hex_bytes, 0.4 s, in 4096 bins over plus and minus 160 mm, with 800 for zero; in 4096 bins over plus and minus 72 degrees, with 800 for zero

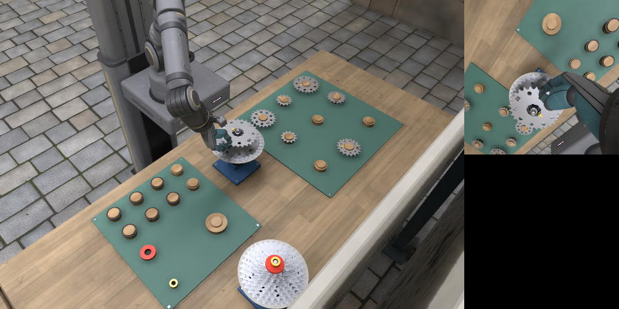R 6 724 673, 74 42 52, -31 90 -30, 0, tips 17 55 94, 16 60 105, 3 61 105. Base. Camera 892, 1 77 64, 100 -1 0

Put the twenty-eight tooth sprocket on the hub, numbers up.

8078157FB7EC80D7F7FFF800800800800800800800800800800800800
